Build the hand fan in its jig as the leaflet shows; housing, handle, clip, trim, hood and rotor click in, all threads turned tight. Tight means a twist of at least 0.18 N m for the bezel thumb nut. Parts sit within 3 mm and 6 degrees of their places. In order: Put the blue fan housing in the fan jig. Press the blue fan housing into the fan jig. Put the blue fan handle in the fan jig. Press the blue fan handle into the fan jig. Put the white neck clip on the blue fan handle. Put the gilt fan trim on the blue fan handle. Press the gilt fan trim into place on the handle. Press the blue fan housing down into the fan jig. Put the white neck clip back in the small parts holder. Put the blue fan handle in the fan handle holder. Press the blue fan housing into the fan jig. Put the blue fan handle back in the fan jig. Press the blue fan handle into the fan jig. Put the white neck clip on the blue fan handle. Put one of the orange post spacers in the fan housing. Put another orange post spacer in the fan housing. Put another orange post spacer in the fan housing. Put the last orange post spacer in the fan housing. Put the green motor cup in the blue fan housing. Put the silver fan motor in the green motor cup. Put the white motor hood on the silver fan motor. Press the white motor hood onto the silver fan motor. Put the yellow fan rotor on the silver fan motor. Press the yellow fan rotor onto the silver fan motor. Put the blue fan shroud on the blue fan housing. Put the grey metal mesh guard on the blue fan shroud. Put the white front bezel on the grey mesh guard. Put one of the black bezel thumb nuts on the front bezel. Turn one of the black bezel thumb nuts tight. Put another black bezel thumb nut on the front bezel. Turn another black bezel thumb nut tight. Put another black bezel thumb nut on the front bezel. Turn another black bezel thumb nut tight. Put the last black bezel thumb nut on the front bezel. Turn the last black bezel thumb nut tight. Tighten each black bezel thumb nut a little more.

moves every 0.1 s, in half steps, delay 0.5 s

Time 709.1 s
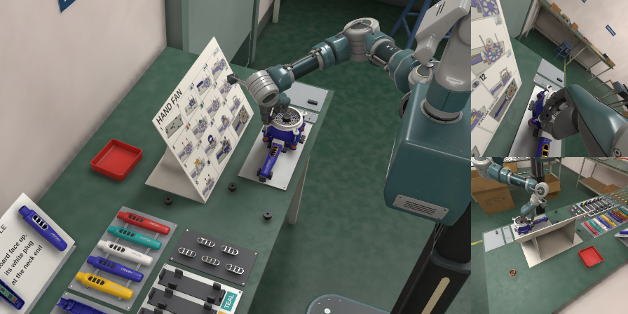C546 R540778561500600500552500585017t515531624i524563626m506563625r490543556l478542551e601710568

R501498498t500498500i499502500m500502500
Rt500498500i499502500m500503500
Rt500496500i499504500m500504500
Ri500503500
Rm500501500r500500503l500499503
Rr500499504
Ri500499500r500498507l501498506
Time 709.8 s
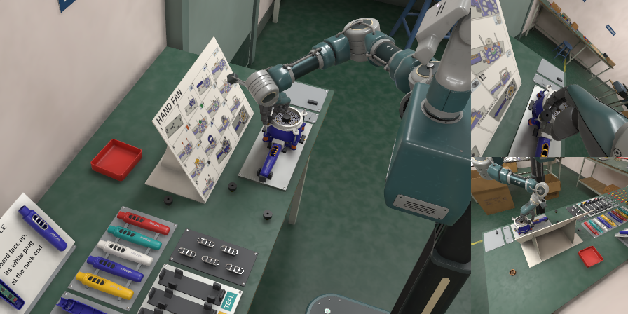C546 R540778561500600500552500585022t515528624i524566626m506565625r490543556l478542551e601710568

Rl500499504
Rr500500503l500500503
Rr500500502l500500502
Rr500500502
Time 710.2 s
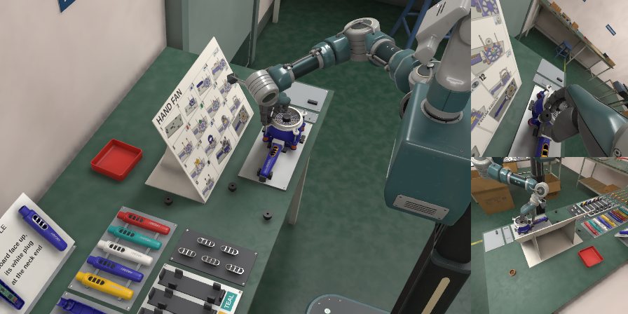C546 R540778561500600500552500585029t515525624i524569626m506568625r490543558l478541552e601710568

R502492496t500497500i500503499m500503500
R500468496502496501500t500496500i500504499m500504500l501500501
R498448490502488501500i500504500r500499501
R494454484500476500500
R490476476500466500500
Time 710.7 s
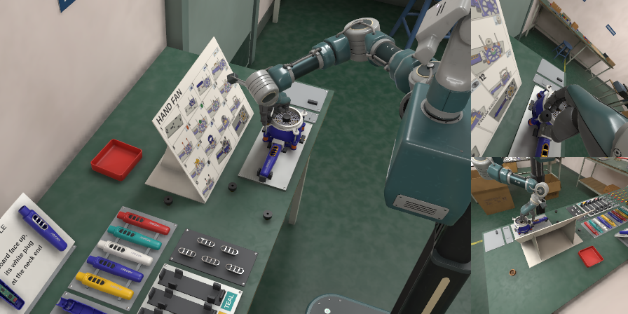C546 R540778561500600500552500585028t515525624i524568626m506568625r490541564l478540558e601710568

R489494474501462498500l500499501e499490502
R489504474501462498500e501492503
R489506476500462500500e504496502
R489508474500460500500e507496503
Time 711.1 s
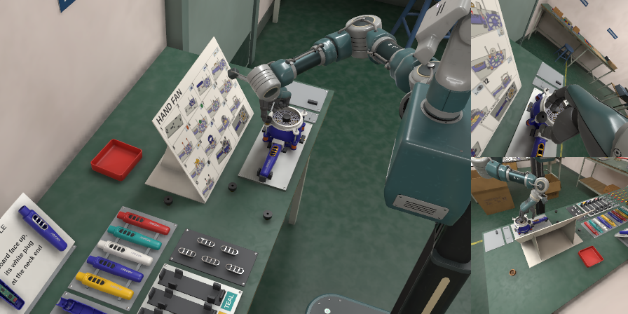C546 R540771560500600501547500588036t514521624i524572625m506572625r490540566l479540559e601708569

R489508474500460500500
R489508474500460500500
R489506474500462500500
R489508474500462500500
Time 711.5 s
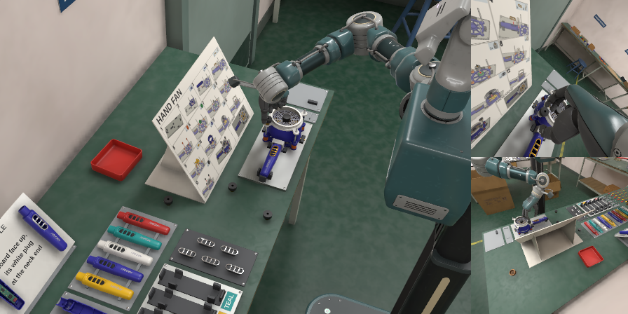C546 R537770555500600501522499598036t514521624i524573626m506572625r490540566l479539560e601706569

R487508473499462502500
R489508476499460502500
R489506476500460500500
R489506476500462500500
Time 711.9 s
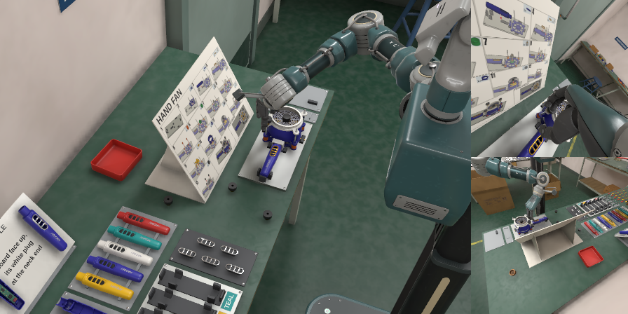C546 R535772550501600500493500600036t514521624i524573626m506572625r490540566l479539560e602706570

R489508474500462500500e509492504
R489508474500462500500
R489506474500460500500
R489506474500460500500
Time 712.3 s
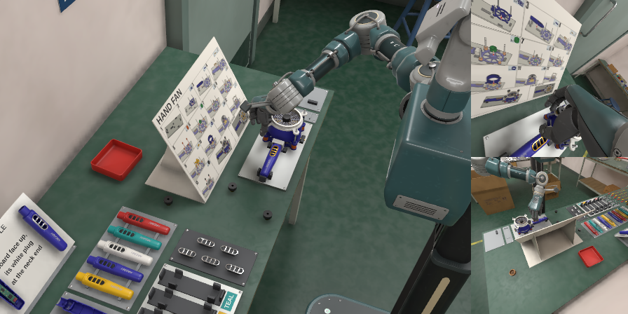C546 R532773545500600500466500594036t514521624i524573626m506572625r490540566l479539560e604706570

R489508474499462502500
R489508476499462502500
R489508476500462500500
R489506476500460500500
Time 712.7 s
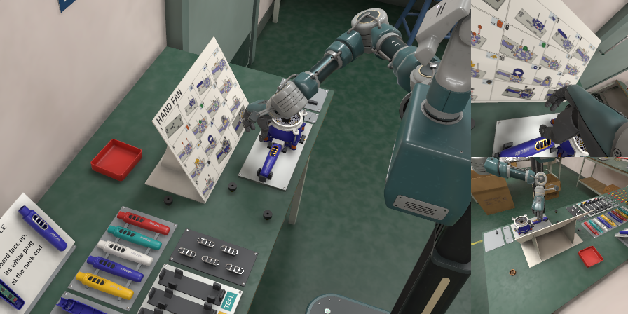C546 R529775541501600500441500581036t514521624i524573626m506572625r490540566l479539560e606705571

R489506474500460500500e506490502
R489506474500462500500e503488503
R489508474500462500500
R489508474498462499500
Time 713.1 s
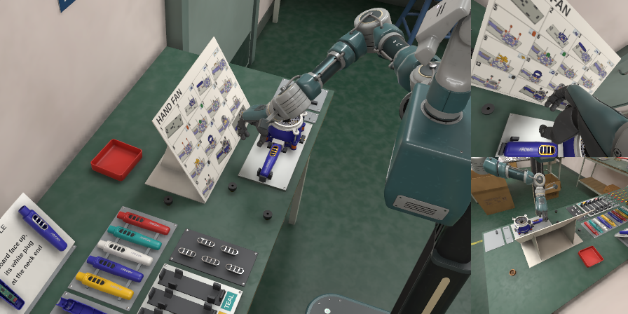C546 R527777536500600500421500561036t514521624i524573626m506572625r490540566l479539560e608705571

R489506476499460502500
R489506476499460502500
R489508476500462500500
R489508474500462500500
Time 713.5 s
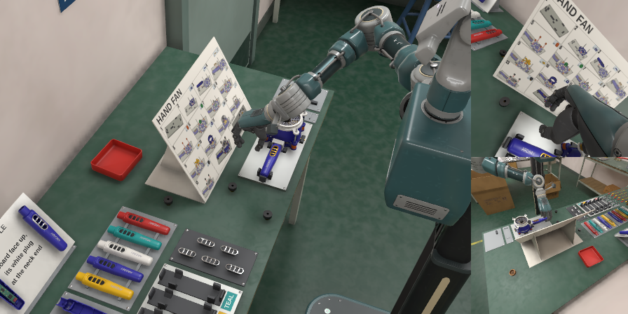C546 R524779531501600500407500537036t514521624i524573626m506572625r490540566l479539560e608703571

R489508474500462500500
R489506474500462500500e477484497
R489508476500462500500
R489508474500460500500
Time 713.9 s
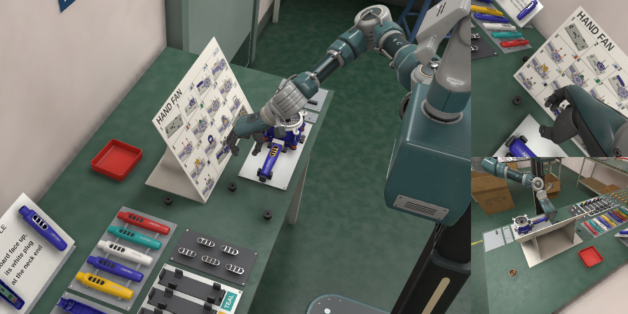C546 R522780526500600500400500509036t514521624i524573626m506572625r490540566l479539560e608703571

R489508474500460500500
R489506474498460499500
R489508474498460499500
R489508474500460500500
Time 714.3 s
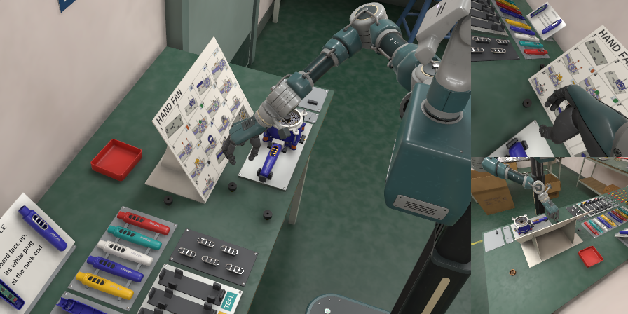C546 R519782521500600500402500482036t514521624i524573626m506572625r490540566l479539560e604701571

R491508475502462501500
R490506476500464500500e464488487
R491504479500468500500e476502490
R494502482499476502500e486516492
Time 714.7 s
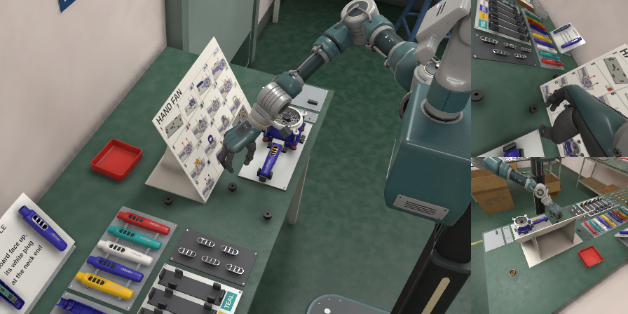C546 R516784516501600499411500455036t514521624i524573626m506572625r490540566l479539560e597697570

R499502487499484502500
R502504490500490500500
hold
hold
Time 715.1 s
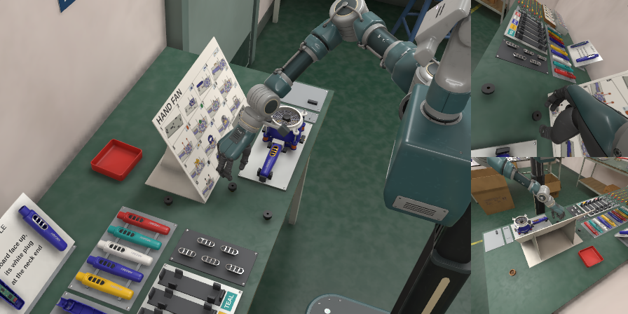C546 R514786512501600500426500433036t514521624i524573626m506572625r490540566l479539560e588693567

hold
hold
hold
R501524498
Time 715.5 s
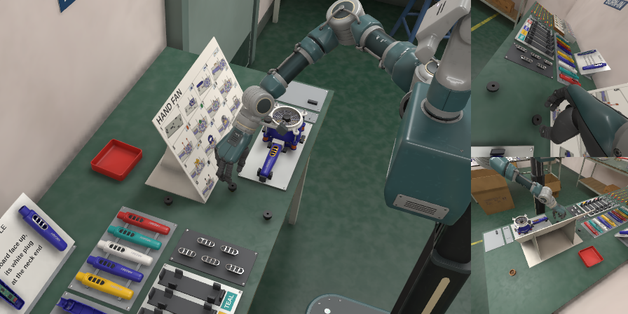C546 R513786510500600500433500425036t514521624i524573626m506572625r490540566l479539560e587695566

R500546500
R503552499
R501540498
R502530496
R502520496
hold
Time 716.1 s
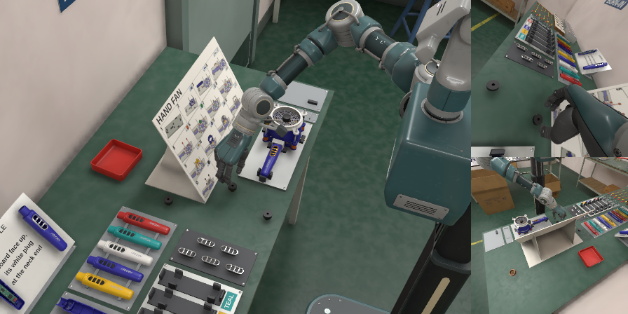C546 R513789510500600500433500425036t514521624i524573626m506572625r490540566l479539560e586696566

R501502498
hold
hold
hold
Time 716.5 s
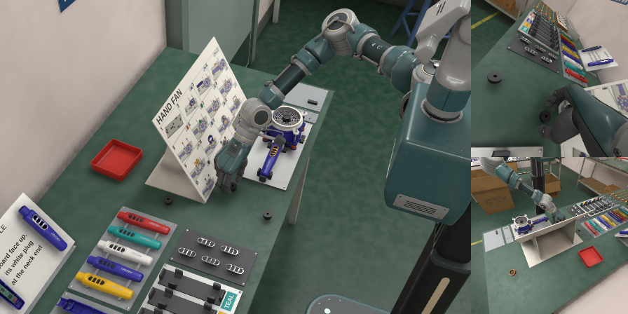C546 R513798510500600500433500425036t514521624i524573626m506572625r490540566l479539560e585702564

Rt501506500i500494500m500495500
hold
Ri500494500m500495500
Rt500504500i500494500m500495500
Rt500504500i500494500m500495500
Rt500504500i500494500m500495500
Rt500499500i500499500m500495500
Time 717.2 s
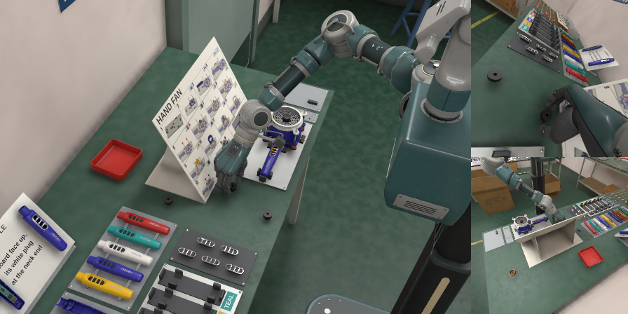C546 R513798511500600500433500425034t515522624i524571626m506571625r490540566l479539560e585703564

Rt500504499i499497499m500499500
Rt501511497i499495498m500498498r500501498l500501498
Rt501516496i499493498m500497498r500500497l501500497
R502490496t501512497i499494498r500500497l501501497
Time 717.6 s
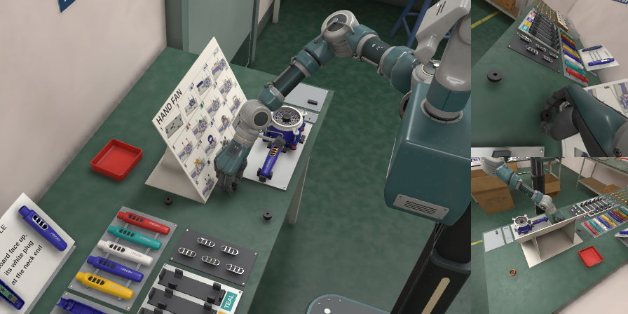C546 R513798511500600500433500425021t515528625i524564626m506564625r490540566l479539560e585703564

R502472496m500495498r500500497l501501497e500480504
R510454506500494500500i499493498r500500497
R525444523500486500500r500500497l500500498
R542444544501476498500t502512497r500500497l500500498
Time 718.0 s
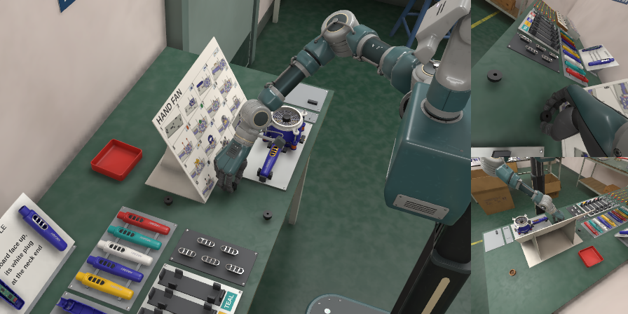C546 R513798511500600500433500425020t515528625i524562626m506563625r490540566l479539559e585703564

R554454557501468498500m500494498l500500498
R560466564500464500500t502514496i498492498r500501497l500501498e567498522
R562472565500462500500t502515496l500501498e562496517
R559472566500462500500e551492513
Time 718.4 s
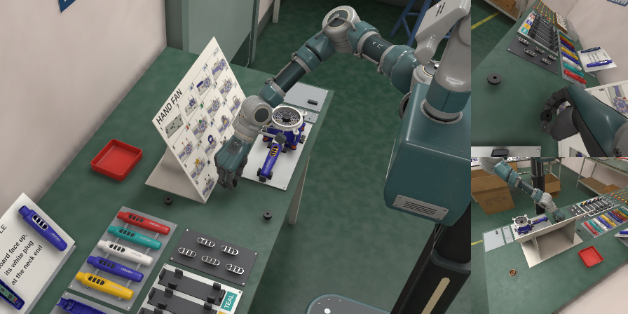C546 R513794511500600500435500424018t515529624i524562626m506563625r490540562l479540555e586700565

R561472567501462498500m499493497r499501499l500501499
R561472567501462498500l500501499
R561472567501462498500
R561472567501462498500r500502499
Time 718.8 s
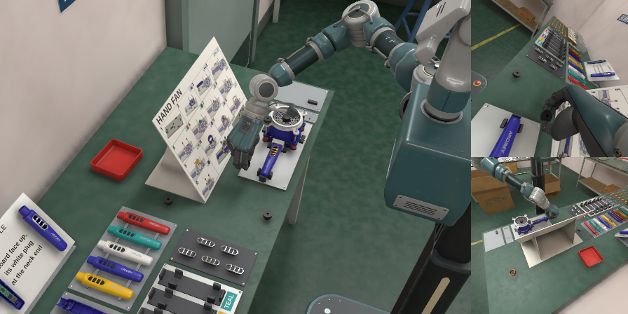C546 R524784522500600500451500413018t515529624i524562626m506563625r490540558l479540553e600698570

R560472569501462498500
R563472568501462498500
R560472569501462498500e525486502
R560472569501462498500e523486501
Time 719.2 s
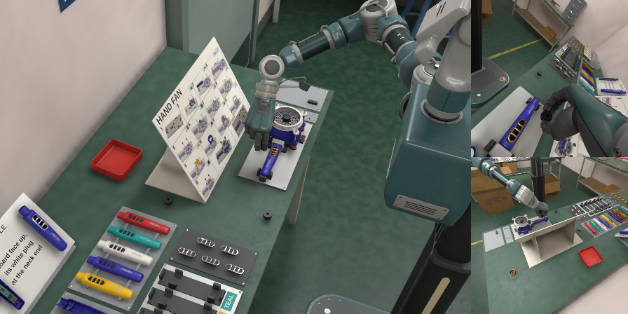C546 R536778536500600500477500403018t515530624i524562626m506563625r490542557l478542551e611696573

R561472567501462498500e519488501
R561476567501462498500
R561482567501462498500
R551500558503468499500
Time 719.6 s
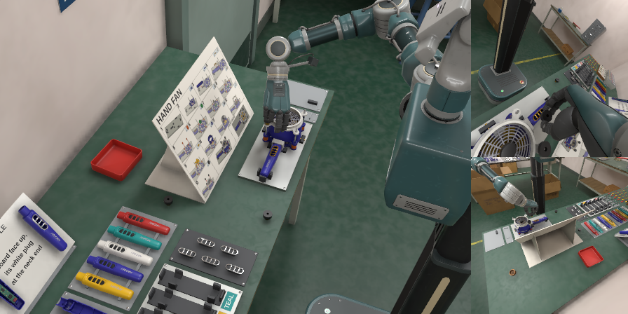C546 R549772550500600500504500400018t515530624i524562626m505562625r490543556l478542551e619695573

R539522542503478499500
R523534523502486496500
R510530508
R502518501503498499500
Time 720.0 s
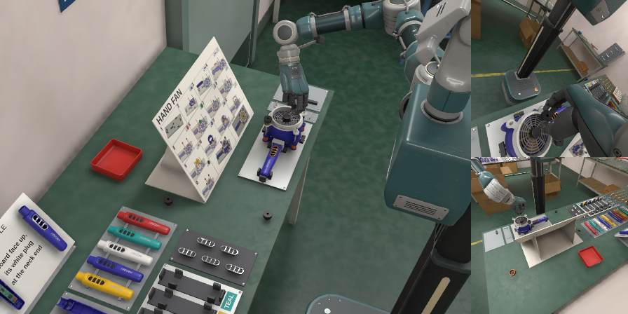C546 R562767564500600499530499405018t515530624i524562626m505562625r490543556l478542551e625692574

hold
hold
hold
hold
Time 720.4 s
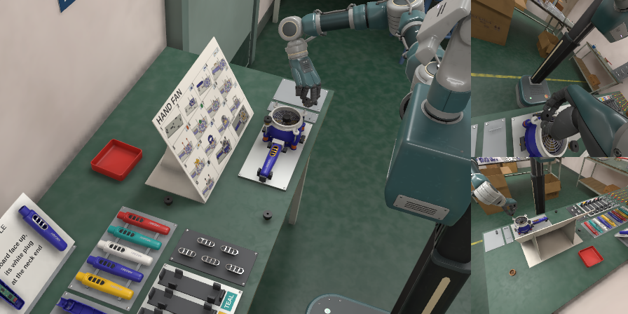C546 R570770574500600499547499411018t515530624i524562626m505562625r490543556l478542551e626693573

hold
R502502496501500498500
R500506496502500496500
R500510496502500494500
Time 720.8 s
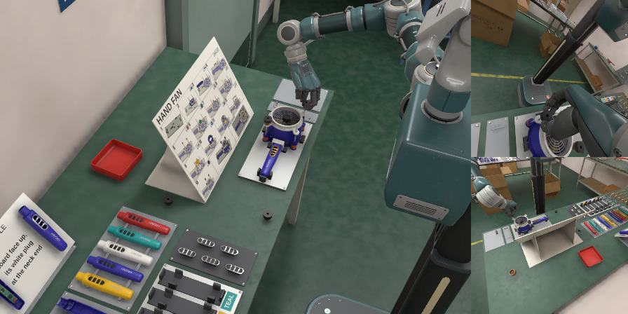C546 R570772574501600500547500412018t515530624i524562626m505562625r490543556l478542551e625693573

R500512496
R502512496
R503512497
R503512497
R501510498i498491497m500494498
hold
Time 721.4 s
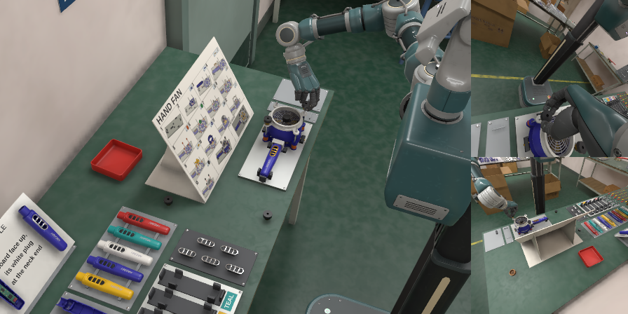C546 R570773574503600501547499412018t515530624i524562626m505562625r490543556l478542551e624694574

hold
hold
hold
hold
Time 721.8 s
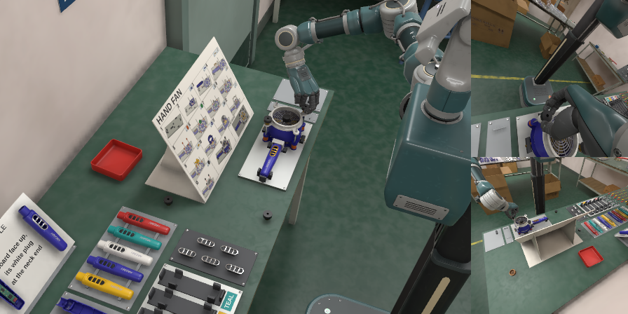C546 R570776574504600501547499412018t515530624i524562626m505562625r490543556l478542551e623695574

R501500498500516500500
R501500498502534501500
R501500498504558502500e535492499
R501498498504578502500
R501498498504594502500
R503500499504602502500
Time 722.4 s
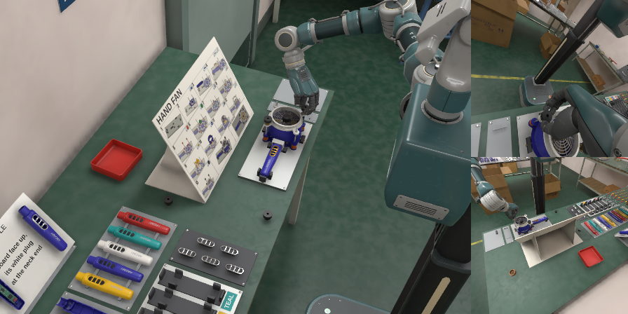C546 R570777574504600501547499412018t515529624i524562626m505562625r490543556l478542551e623695574

R503500499504606502500
R503498499506608502500
R503500499506608502500
R503498499506604502500
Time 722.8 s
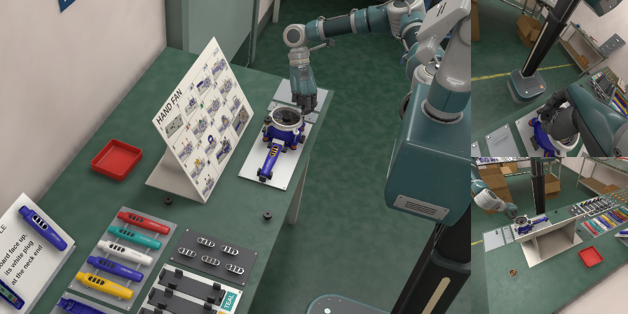C546 R570777574504600501511501401018t515529624i524562626m505562625r490543556l478542551e630694573

R503498499504590502500
R503500499504574502500
R503500499504566502500e531492487
R503498499504560502500
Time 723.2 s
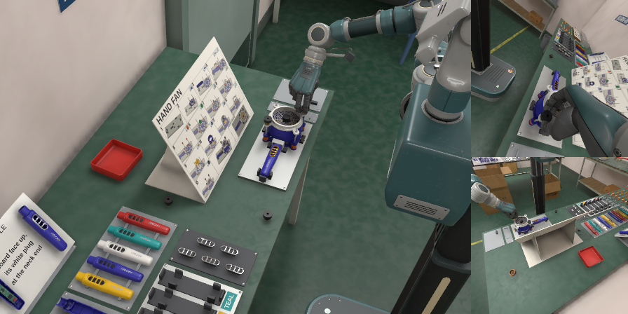C546 R570777574505600501441504419018t514529624i524562626m505562625r490543556l478542551e647691570

R503498497504556502500
R502500496503552499500
R502500496503552499500
R502500496503554499500
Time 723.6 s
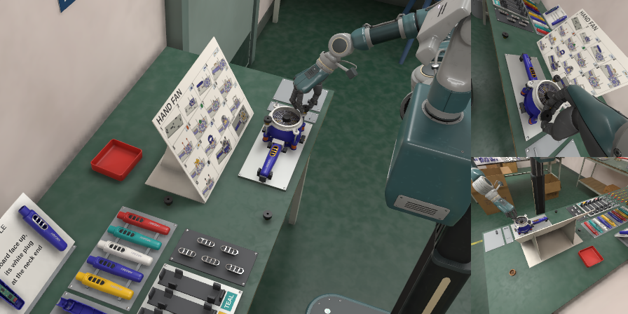C546 R571777574504600501404504472018t514530624i524562626m505562625r490543556l478542551e659688565

R503498497504560500500
R502498496504566502500
R502500496504574502500
R502498496504588502500
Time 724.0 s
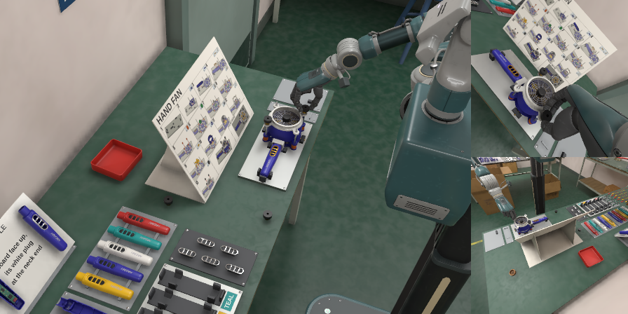C546 R571777574504600501401504512018t515530624i524562626m505563625r490543556l478542551e663686563

R502498496504602500500
R501498498504608500500
R501498498504608502500e395516534
R502498496504608502500
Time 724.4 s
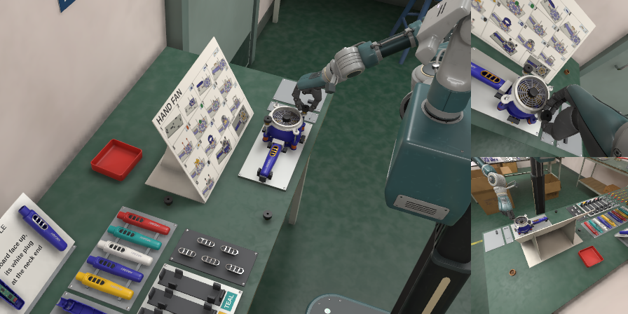C546 R571777574504600501414503551018t514530624i524562626m505563625r490543556l478542551e663688563

R501498498504606500500e396506521
R502498496503600499500
R502496496503586499500
R502498496503564499500
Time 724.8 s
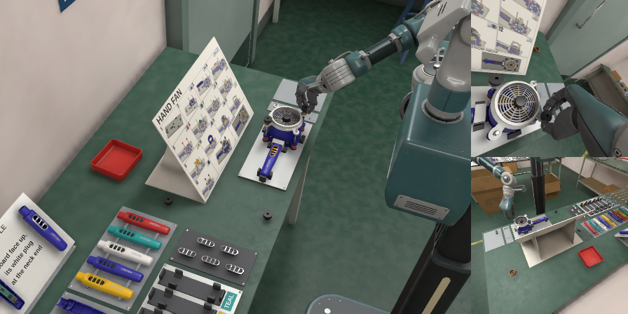C546 R571777574504600501465500594018t515530624i524562626m505563625r490543556l478542551e650691569

R502498496503542499500
R502496496500520500500
R502496496500506500500
hold
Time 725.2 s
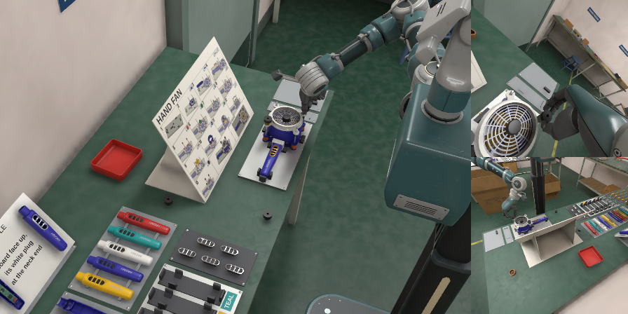C546 R571777574503600501538498593018t514530624i524562626m505563625r490543556l478542551e629693573

hold
Rt502509498i499494498m500495498
Rt500502500i500498500m500499500
Rt500499500i500501500m500501500
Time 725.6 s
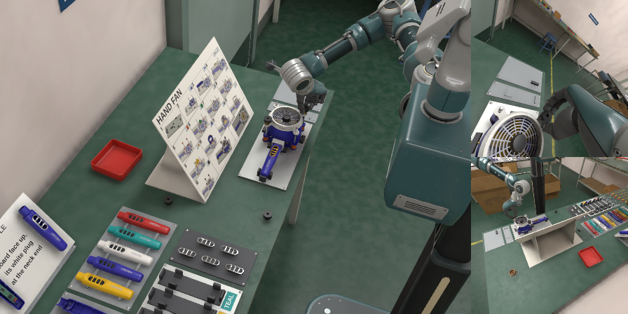C546 R571777574504600501566496575018t514530624i524562626m505563625r490543556l478542551e623694574

Rt500499500i500501500m500502500
Rt500498500i499502500m500502500
Rt500498500i499502500m500502500
Rt500496500i499504500m500503500
R501500498t500498499i500504499
Rt500499500r500499502l500499501
Rr500497503l500498504
R501498498500496500500i501500500r500498507l501497504
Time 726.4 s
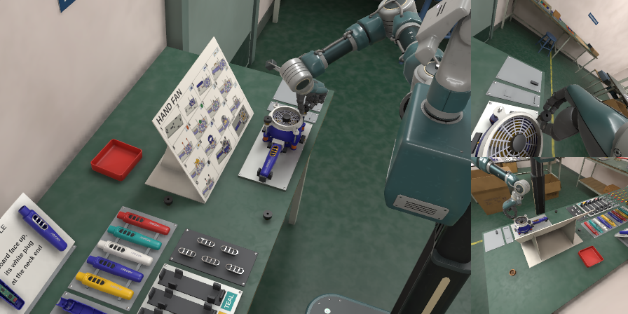C546 R571777574504600501566496575023t514527625i524565626m506565626r490543556l478542551e622694574

R501496498500482500500t501500500i500499500m501500500r500500505l501499505
R501494498498462499500r500500503
R503496497498434499500r500500502l500500503
R503498497496412500500r500500502
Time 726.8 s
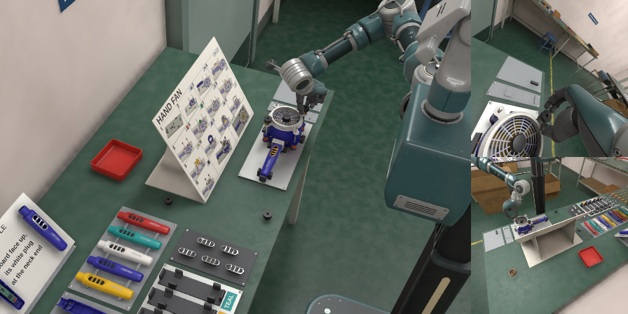C546 R571777574504600501566496575029t514525624i523569625m506568626r490542557l478541551e622694574

R503498497496398498500r500500502l500500502
R503498499496390498500r500500502
R501498498496386498500l501500501
R501498498496386500500r500499501
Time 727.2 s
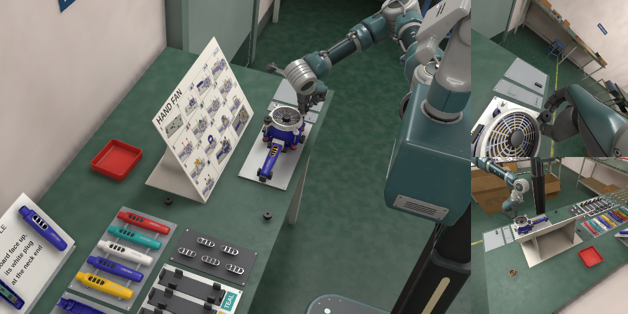C546 R570776574504600501551497586028t515525625i524568625m506568626r490541563l479540557e625694573

R501498498496392500500
R503498499496400500500e572486467
R501498498497416501500
R500498500497434503500
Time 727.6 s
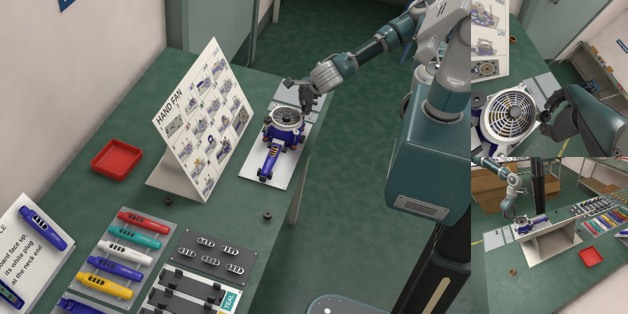C546 R571776574505600501480500598028t515525625i524568625m507568626r490541565l478539559e642692571

R500498500497442501500
R500498500497444501500
R498498499498446499500
R498498499498446499500
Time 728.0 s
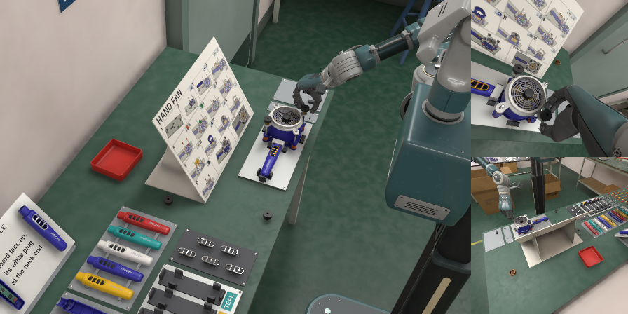C546 R571776574505600501419504558028t515525625i524568625m507568626r490540566l479539559e661689564

R498500499498446499500
R499500497497448501500
R500498496498442499500
R500498496498430499500
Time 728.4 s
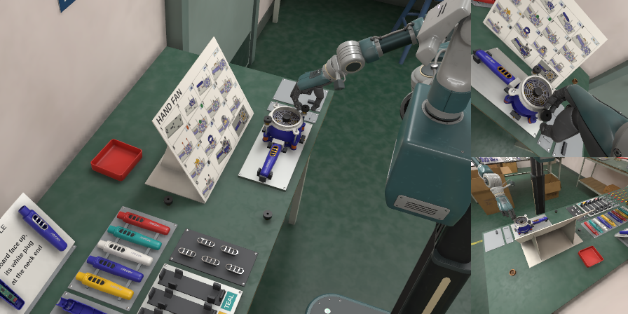C546 R571776574504600501402504520028t515525625i524568625m507568626r490540566l479539559e664686562

R500498496496420500500
R497498497496408500500
R497498497496394498500
R500498496496386498500e410522529
